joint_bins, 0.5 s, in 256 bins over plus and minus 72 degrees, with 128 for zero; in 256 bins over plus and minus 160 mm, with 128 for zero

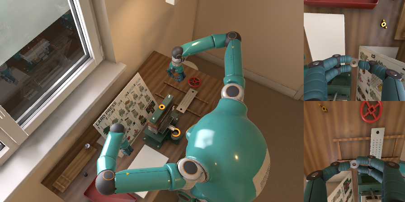R joints 106 93 -91 112 -81 73 40, 456 -350 159, -1 1 -100, -100 -1 1, 13, tips 0 -17 129, 12 12 130, -12 14 131. L joints 118 74 -102 116 -83 68 64, 453 215 139, -1 0 -100, 100 0 -1, 13, tips 0 16 129, 12 -14 131, -12 -14 131. Torso joints 408. Base. Camera -7 602 1511, 31 -45 -84, -84 -55 -1

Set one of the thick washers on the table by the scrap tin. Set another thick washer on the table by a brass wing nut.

109 122 124 96 130 111 97 0 128 128 128 128 128 128 128 128 128 107 129 123 109 118 113 108 0 128 128 128 128 128 128 128 128 128 128 128 128 128
